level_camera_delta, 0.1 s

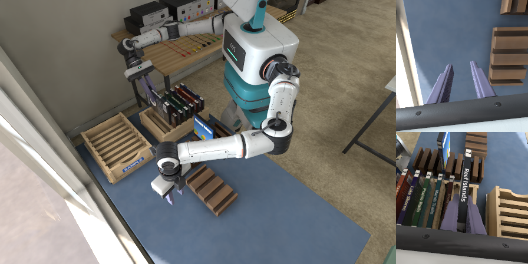R -210 714 812, 46 73 -51, -75 1 -66, 14. L -86 765 344, 0 100 0, 65 0 76, 38. Base. Camera 1693, -1 77 64, 100 1 0

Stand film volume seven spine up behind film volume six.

R500517500500500500496 L500500500 B500500500
